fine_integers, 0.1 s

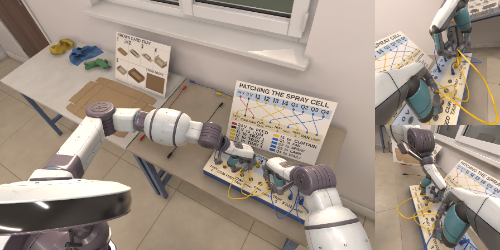R 619 -224 149, -16 12 -98, 71 71 -2, 0, tips 24 44 134, 28 65 136, 9 55 79. L 654 -103 87, -15 -13 -98, -71 71 1, 0, tips 24 -44 134, 28 -65 136, 9 -55 80. Base. Camera 165 -299 1084, 46 43 -78, 54 -83 -14
61935,-22365,14925,-11342,-27199,-803,0,2390,4445,13394,2797,6500,13605,859,5512,7901,65447,-10291,8713,11340,-27254,1015,0,2427,-4437,13385,2766,-6492,13619,863,-5513,7956,0,0,0

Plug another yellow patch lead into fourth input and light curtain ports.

61933,-22354,14934,-11344,-27197,-798,0,2438,4992,13156,2884,5996,13341,861,5518,7897,65363,-10098,8084,11280,-27234,1522,0,2431,-4860,13215,2878,-5967,13327,862,-5468,7966,2,-1,-3
